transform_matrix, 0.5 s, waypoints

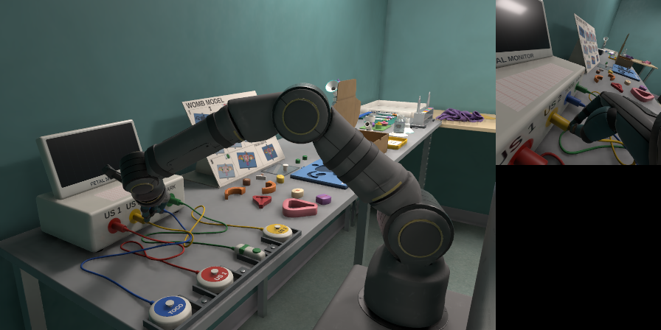R 610 67 57, 50 -1 -87, -2 -100 0, 0, tips 10 37 103, 14 42 105, 5 38 53. Base. Camera -9 642 431, 50 -82 -29, -85 -52 0
matrix: 0.865 -0.016 0.501 0.610 -0.014 -1.000 -0.007 0.067 0.501 -0.001 -0.865 0.057; gripper: 0.000; thumb: 0.010 0.037 0.103; index: 0.014 0.042 0.105; middle: 0.005 0.038 0.053
base: 0.000 0.000 0.000

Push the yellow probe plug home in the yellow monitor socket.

matrix: 0.867 -0.020 0.498 0.609 -0.016 -1.000 -0.011 0.068 0.498 0.002 -0.867 0.055; gripper: 0.014; thumb: 0.013 0.021 0.105; index: 0.013 0.058 0.106; middle: 0.005 0.036 0.061
